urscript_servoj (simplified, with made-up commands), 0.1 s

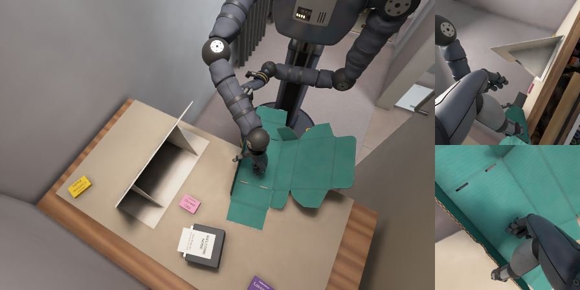R joints 75 5 -106 57 88 -67 -59, 568 -47 874, 23 -53 -81, -32 75 -58, 81, tips 15 -4 124, 21 90 126, 4 93 125, -13 91 122, -28 93 108. L joints 6 -2 -86 86 -85 -74 62, 346 -152 905, 85 13 -51, -50 52 -70, 88, tips 15 5 124, 21 -98 126, 4 -98 125, -12 -99 121, -28 -98 105. Torso joints 799. Base. Camera 946 64 1782, -40 -24 -89, -41 91 -7
right: servoj([1.3137, 0.0944, -1.8437, 0.9927, 1.5332, -1.1705, -1.0344])
right: rq_move(41)
right: set_thumb([0.015, -0.004, 0.124])
right: set_index([0.021, 0.090, 0.126])
right: set_middle([0.004, 0.093, 0.125])
right: set_ring([-0.013, 0.091, 0.122])
right: set_little([-0.028, 0.093, 0.108])
left: servoj([0.1089, -0.0270, -1.4986, 1.4957, -1.4841, -1.2901, 1.0855])
left: rq_move(22)
left: set_thumb([0.015, 0.005, 0.124])
left: set_index([0.021, -0.098, 0.126])
left: set_middle([0.004, -0.098, 0.125])
left: set_ring([-0.012, -0.099, 0.121])
left: set_little([-0.028, -0.098, 0.105])
set_torso([0.799])
set_base([0.000, 0.000, 0.0000])

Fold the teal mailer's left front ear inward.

right: servoj([1.3032, 0.0847, -1.8585, 0.9703, 1.5206, -1.1688, -1.0360])
right: rq_move(32)
right: set_thumb([0.015, -0.002, 0.124])
right: set_index([0.021, 0.095, 0.126])
right: set_middle([0.004, 0.096, 0.125])
left: servoj([0.1117, -0.0286, -1.4952, 1.4938, -1.4787, -1.2848, 1.0847])
left: set_ring([-0.012, -0.099, 0.122])
left: set_little([-0.027, -0.098, 0.105])
